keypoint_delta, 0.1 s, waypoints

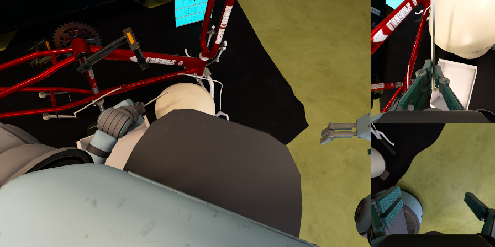R 475 562 197, 0 100 0, 94 0 -35, 120. L -165 613 349, 2 79 61, 51 52 -68, 5. Camera 1072, 0 90 43, 100 0 0

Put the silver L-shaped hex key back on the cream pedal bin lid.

R500500500500501501500501501 L585515588508533409516552410
